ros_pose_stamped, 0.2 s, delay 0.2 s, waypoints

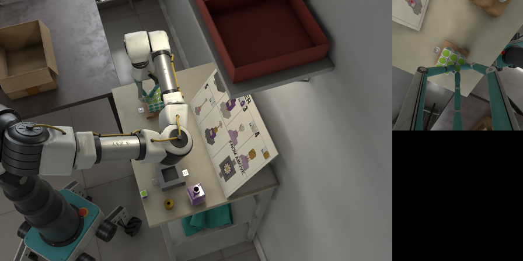R 508 -192 85, 0 0 -100, -71 70 0, 14, tips 0 -12 198, 13 7 199, -11 6 199. Camera -162 -789 1389, 42 24 -87, 48 -87 -1
pose: {position: {x: 0.5084, y: -0.1919, z: 0.0853}, orientation: {x: -0.387, y: 0.922, z: 0.000, w: 0.000}}
gripper: {position: 0.0138}
thumb: {thumb_x: 0.0000, thumb_y: -0.0119, thumb_z: 0.1985}
index: {index_x: 0.0134, index_y: 0.0067, index_z: 0.1990}
middle: {middle_x: -0.0114, middle_y: 0.0062, middle_z: 0.1992}

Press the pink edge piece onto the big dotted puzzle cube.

pose: {position: {x: 0.5093, y: -0.1943, z: 0.0925}, orientation: {x: -0.390, y: 0.921, z: -0.002, w: -0.002}}
gripper: {position: 0.0254}
thumb: {thumb_x: 0.0000, thumb_y: -0.0191, thumb_z: 0.1996}
index: {index_x: 0.0163, index_y: 0.0096, index_z: 0.1990}
middle: {middle_x: -0.0165, middle_y: 0.0090, middle_z: 0.1992}
